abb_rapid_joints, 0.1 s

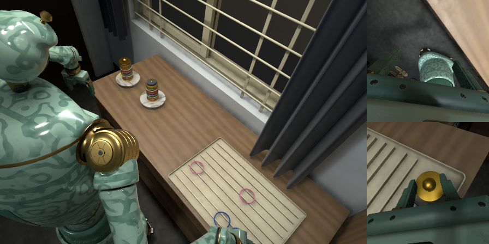R joints -42 30 36 91 12 -42 -96, 125 -718 27, 22 -70 -68, -95 -30 0, 48. L joints 80 60 -91 115 103 -94 95, 423 279 166, 1 0 -100, 17 -98 0, 110. Torso joints 318. Base. Camera -132 -501 980, 58 23 -78, 42 -90 5
T_ROB_R: MoveAbsJ [-42.3,29.6,36.4,91.0,11.5,-42.2,-96.1], vmax, fine, tool0;
T_ROB_R: g_MoveTo 48.0;
T_ROB_L: MoveAbsJ [80.1,60.0,-91.1,114.8,102.7,-94.2,94.7], vmax, fine, tool0;
T_ROB_L: g_MoveTo 110.0;
Set_torso [318.0];
Set_base [0.0,0.0,0.0];

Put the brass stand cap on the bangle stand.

T_ROB_R: MoveAbsJ [-42.4,29.6,36.4,91.0,11.6,-42.3,-96.1], vmax, fine, tool0;
T_ROB_R: g_MoveTo 22.0;
